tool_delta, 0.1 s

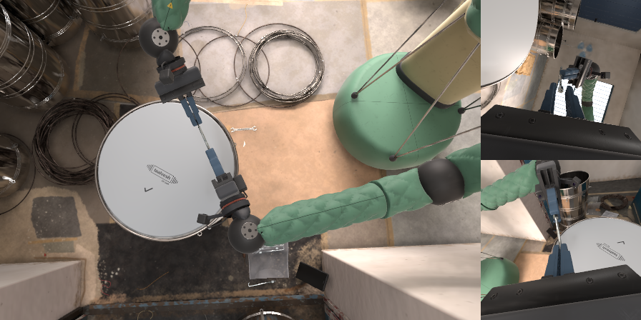R -108 787 226, 35 53 -77, -91 0 -42, 2. L -66 782 133, -41 16 90, -9 -99 14, 18. Camera 1534, 1 99 15, 100 -1 0

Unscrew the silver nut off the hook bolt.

R500500500500500500498 L499500500500500482492
